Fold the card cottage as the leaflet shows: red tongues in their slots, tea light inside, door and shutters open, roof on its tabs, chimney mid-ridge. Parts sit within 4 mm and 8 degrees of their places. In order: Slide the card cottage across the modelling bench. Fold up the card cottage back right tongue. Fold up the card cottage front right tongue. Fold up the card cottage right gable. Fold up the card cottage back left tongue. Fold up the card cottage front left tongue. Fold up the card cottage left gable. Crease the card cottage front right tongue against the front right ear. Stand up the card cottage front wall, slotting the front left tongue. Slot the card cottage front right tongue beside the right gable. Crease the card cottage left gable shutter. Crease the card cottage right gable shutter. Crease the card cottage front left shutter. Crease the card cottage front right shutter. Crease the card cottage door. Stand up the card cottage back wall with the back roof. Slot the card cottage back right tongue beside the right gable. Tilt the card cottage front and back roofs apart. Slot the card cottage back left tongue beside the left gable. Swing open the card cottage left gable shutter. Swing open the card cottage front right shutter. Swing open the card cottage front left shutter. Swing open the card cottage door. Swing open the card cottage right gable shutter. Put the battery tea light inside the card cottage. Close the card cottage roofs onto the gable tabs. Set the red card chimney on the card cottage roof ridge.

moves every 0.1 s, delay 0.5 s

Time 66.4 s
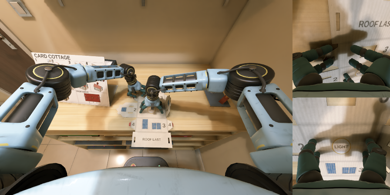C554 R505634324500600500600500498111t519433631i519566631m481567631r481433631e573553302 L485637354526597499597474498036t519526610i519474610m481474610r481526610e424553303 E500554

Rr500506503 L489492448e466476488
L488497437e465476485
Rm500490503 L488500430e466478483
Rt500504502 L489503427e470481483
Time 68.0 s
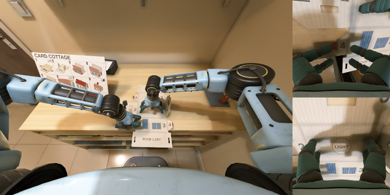C554 R505634325500600501600500498111t519434631i519567631m481567631r481434631e573553302 L476634297526597500597474498036t519526610i519474610m481474610r481526610e396544290 E500554

Rt500505501r500507503
Ri500490503
Rm500488504 L500501501
hold
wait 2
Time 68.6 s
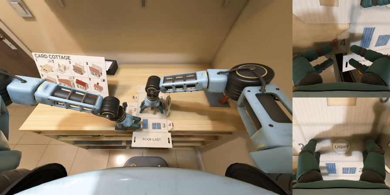C554 R505634325500600501600500498111t519434631i519566631m481566631r481434631e573553302 L476634296526597499597474498036t519526610i519474610m481474610r481526610e396544290 E500554

Rt500504502 L501492504
L501484511
Rr500508503 L501484528
L501491545
L501497559
L501499566
L501500569
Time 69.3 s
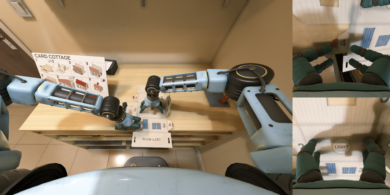C554 R505634325500600500600500498111t519434631i519566631m481566631r481433631e573553302 L476633297526597499597474498036t519526610i519474610m481474610r481526610e396543289 E500554

L500500570e521507514
Ri500490503r500509503 L501500570
L501500570
Rt500505503m500488504 L501501567
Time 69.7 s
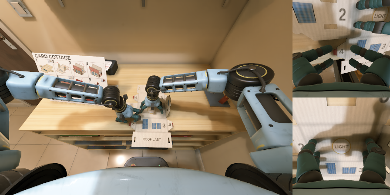C554 R505634325500600500600500498111t519434631i519566631m481566631r481433631e573553302 L476630311526597499597474498036t519526610i519474610m481474610r481526610e398543291 E500554

L501502561501499500500
L501509545
L501517528
L501520514
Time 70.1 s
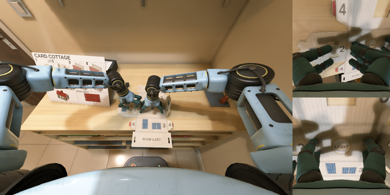C554 R505634325500600500600500498111t519434631i519566631m481566631r481434631e573553302 L477629334526597498597474498036t519526610i519474610m481474610r481526610e406546296 E500554

Rt500506501 L502517506
L503513502
Ri500491503 L504511501
Rm500487504 L504508500
